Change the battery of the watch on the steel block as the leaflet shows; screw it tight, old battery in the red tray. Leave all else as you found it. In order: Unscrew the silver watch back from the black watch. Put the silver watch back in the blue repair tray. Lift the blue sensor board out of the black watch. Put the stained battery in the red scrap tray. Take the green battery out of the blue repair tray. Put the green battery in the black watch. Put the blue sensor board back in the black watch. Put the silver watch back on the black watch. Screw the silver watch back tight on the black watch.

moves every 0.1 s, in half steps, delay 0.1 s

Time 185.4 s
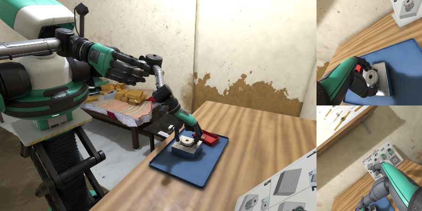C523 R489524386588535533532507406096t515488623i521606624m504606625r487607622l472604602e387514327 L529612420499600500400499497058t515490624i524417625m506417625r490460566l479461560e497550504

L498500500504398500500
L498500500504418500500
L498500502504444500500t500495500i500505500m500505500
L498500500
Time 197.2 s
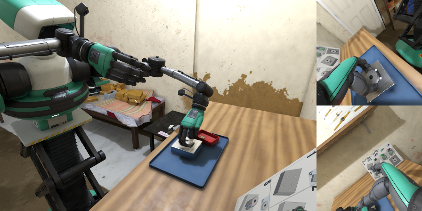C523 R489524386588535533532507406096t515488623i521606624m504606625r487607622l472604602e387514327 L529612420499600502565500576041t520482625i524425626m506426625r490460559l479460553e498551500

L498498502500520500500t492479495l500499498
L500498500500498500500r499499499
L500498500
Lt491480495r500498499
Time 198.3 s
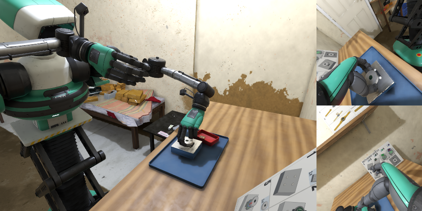C523 R489524386588535533533507406096t515488623i521606624m504606625r487607622l472604602e387514327 L528612420499600502568500574044t519484624i525424626m506425625r490457556l478459551e499551500

Lt499502500i500498500m500498500
Lt498505500i500494500m500495500r500501501l500501501
Lt497507500i499493500m500493500r500503503l501503503
Lt497504500i499495500r500502506l501502505
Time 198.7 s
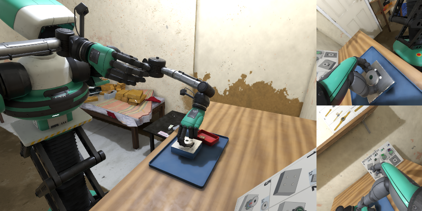C523 R489524386588535533533507406096t515488623i521606624m504606625r487607622l472604602e387514327 L529612420499600502568500573055t517489625i525418626m506419625r490458557l478460552e499551500

hold
Lm501499500r500500503l500500502
L500498500r500500502l500499503
L500494500r500500502
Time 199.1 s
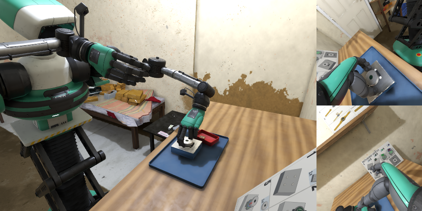C523 R489524386588535533533507406096t515488623i521606624m504606625r487607622l472604602e387514327 L528612420499600502568499573059t516490625i524416626m506416625r490459562l479461556e499551500

L500486500500498500500r500500502l500500503
L498480500500494500500t500503500i500497500m500497500r500500502
L498472500500484500500t500507500i500493500m500493500r500500502
L500466500500474500500
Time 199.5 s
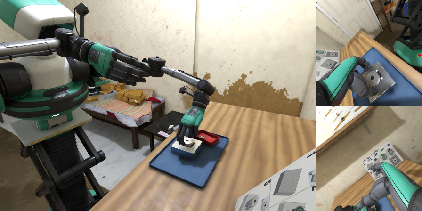C523 R489524386588535533533507406096t515488623i521606624m504606625r487607622l472604602e387514327 L528610420499600502566499575062t515492625i524414626m507415625r490459565l478461559e498551500

L500462500498460498500
L500460502494450498500t500503500i500498500m500497500
L498460504490442496500t500507500i500493500m500493500
L498460502486440494500t500507500i500492500m500492500
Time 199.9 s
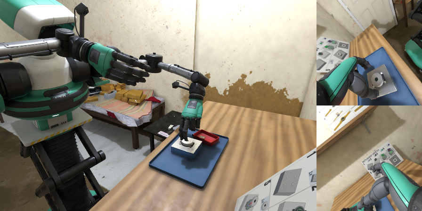C523 R489524386588535533533507406096t515488623i521606624m504606625r487607622l472604602e387514327 L529601420501600499535501594078t515500625i524407626m507407625r490459566l478461559e493545511

L496462502482440492500
L498466504480442489500
L498466504480442487500
L498466502480442487500
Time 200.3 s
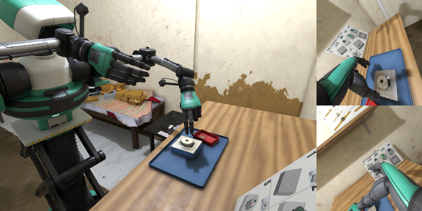C523 R489524386588535533533507406096t515488623i521606624m504606625r487607622l472604602e387514327 L529594420512599489495512599088t515505625i524401626m507401625r490459566l478461559e484539523

L496468500480442487500
L496470500480444489500
L496470500480450489500
L498474500484458492500
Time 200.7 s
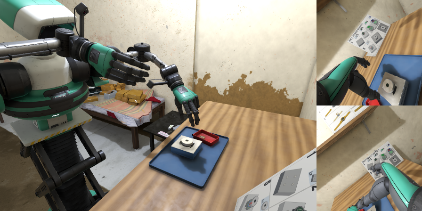C523 R489524386588535533533507406096t515488623i521606624m504606625r487607622l472604602e387514327 L529587420526595483459526587088t515505625i524401626m507401625r490459566l478461559e478535528

L498480500488468494500
L500488500492478496500
L502494500496488496500
hold
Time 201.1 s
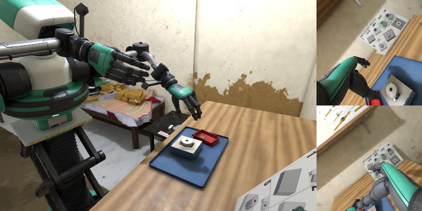C523 R489524386588535533533507406096t515488623i521606624m504606625r487607622l472604602e387514327 L529584420532593482446534578088t515505625i524401626m507401625r490459566l478461559e478535529

hold
hold
hold
hold
